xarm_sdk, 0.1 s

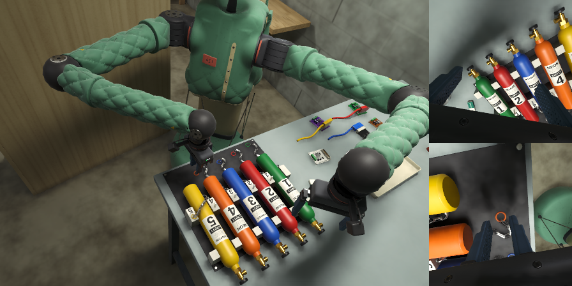R 661 65 49, 0 0 -100, -65 -76 0, 27. L 826 426 222, 0 0 -100, 0 -100 0, 110. Camera 1208 184 832, -65 -8 -76, -26 96 12
right.set_servo_cartesian([661.2, 64.5, 48.9, 179.8, 0.2, -40.8])
right.set_gripper_position(205)
left.set_servo_cartesian([825.9, 425.8, 222.0, -180.0, 0.1, 0.1])
left.set_gripper_position(850)

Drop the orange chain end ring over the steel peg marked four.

right.set_servo_cartesian([661.4, 65.1, 22.1, 179.7, -0.5, -39.8])
left.set_servo_cartesian([826.0, 425.7, 221.9, -179.9, 0.0, 0.1])
